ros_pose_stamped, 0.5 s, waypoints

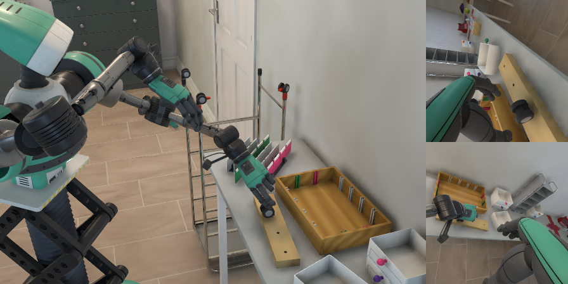R 427 57 395, 0 0 -100, 100 0 0, 96, tips 15 -12 123, 21 106 124, 4 106 125, -13 107 122, -28 104 102. L 655 163 110, 50 27 -82, -47 88 1, 62, tips 15 -8 124, 24 -86 126, 7 -85 126, -10 -40 66, -21 -39 60. Base. Camera 830 -941 927, -26 83 -49, 96 28 -3
right_pose: {position: {x: 0.4269, y: 0.0573, z: 0.3949}, orientation: {x: 0.707, y: 0.707, z: -0.001, w: 0.000}}
right_gripper: {position: 0.0960}
right_thumb: {thumb_x: 0.0149, thumb_y: -0.0120, thumb_z: 0.1231}
right_index: {index_x: 0.0211, index_y: 0.1056, index_z: 0.1242}
right_middle: {middle_x: 0.0040, middle_y: 0.1063, middle_z: 0.1253}
right_ring: {ring_x: -0.0125, ring_y: 0.1067, ring_z: 0.1216}
right_little: {little_x: -0.0281, little_y: 0.1044, little_z: 0.1022}
left_pose: {position: {x: 0.6545, y: 0.1629, z: 0.1099}, orientation: {x: -0.229, y: 0.926, z: 0.075, w: 0.290}}
left_gripper: {position: 0.0620}
left_thumb: {thumb_x: 0.0146, thumb_y: -0.0084, thumb_z: 0.1244}
left_index: {index_x: 0.0239, index_y: -0.0856, index_z: 0.1255}
left_middle: {middle_x: 0.0066, middle_y: -0.0851, middle_z: 0.1255}
left_ring: {ring_x: -0.0097, ring_y: -0.0404, ring_z: 0.0659}
left_little: {little_x: -0.0211, little_y: -0.0387, little_z: 0.0596}
base: {forward: 0.0000, left: 0.0000, turn_left: 0.000}

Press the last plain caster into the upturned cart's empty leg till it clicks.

right_pose: {position: {x: 0.4267, y: 0.0570, z: 0.3950}, orientation: {x: 0.707, y: 0.707, z: -0.001, w: 0.000}}
left_pose: {position: {x: 0.6581, y: 0.1659, z: 0.0889}, orientation: {x: -0.226, y: 0.927, z: 0.074, w: 0.289}}
left_gripper: {position: 0.0524}
left_thumb: {thumb_x: 0.0146, thumb_y: -0.0134, thumb_z: 0.1244}
left_index: {index_x: 0.0239, index_y: -0.0806, index_z: 0.1255}
left_middle: {middle_x: 0.0066, middle_y: -0.0799, middle_z: 0.1255}
left_ring: {ring_x: -0.0097, ring_y: -0.0405, ring_z: 0.0660}
left_little: {little_x: -0.0208, little_y: -0.0387, little_z: 0.0597}
base: {forward: -0.0001, left: -0.0001, turn_left: 0.000}
